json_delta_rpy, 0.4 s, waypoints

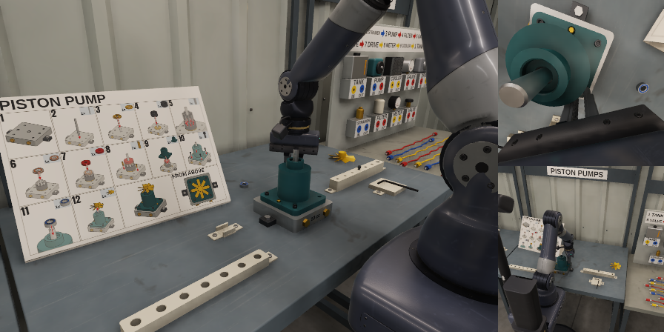R 449 -38 56, 0 0 -100, 83 56 0, 13. Base. Camera -19 519 352, 70 -62 -34, -66 -75 1

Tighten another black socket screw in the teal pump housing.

{"arm": {"position": {"x": 2.6, "y": 3.0, "z": 0.0}, "rotation": {"roll": 0.0, "pitch": -0.1, "yaw": 49.2}}, "base": {"forward": 0.0, "left": 0.4, "turn_left": 0.0}}
